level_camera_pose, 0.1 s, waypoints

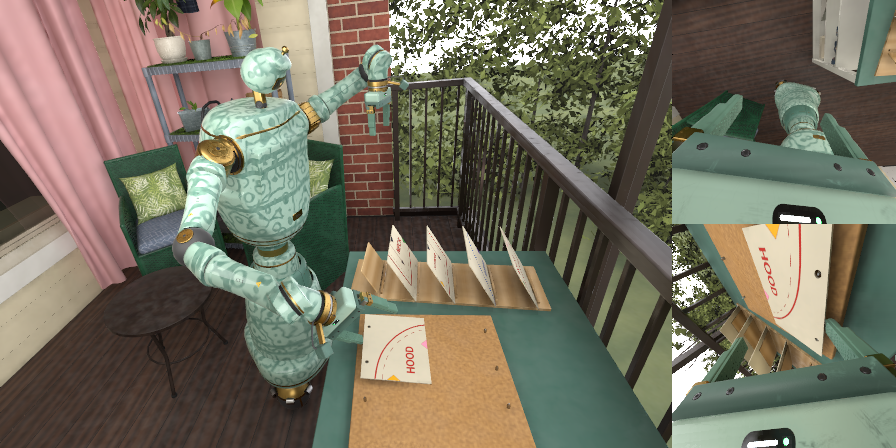R 26 582 583, 76 61 23, -64 77 7, 110. L 117 333 1249, 0 100 0, -48 0 -88, 110. Base. Camera 654, -5 49 87, 100 10 0
R506646396576561523436577507110 L529583562500600500452500412110 B500500500

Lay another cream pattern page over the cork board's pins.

R504645396576560524436577508110 B500499501
